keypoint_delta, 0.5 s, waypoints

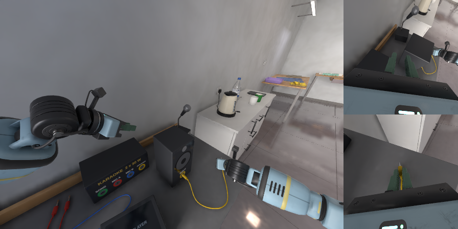R 296 557 452, 14 67 73, 98 0 -18, 10. L -158 243 354, 42 59 69, 85 0 -52, 24. Base. Camera 1362, 0 48 88, 100 0 0

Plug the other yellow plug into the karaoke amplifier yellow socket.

R449432446494499499474498508 L500500500 B500500500
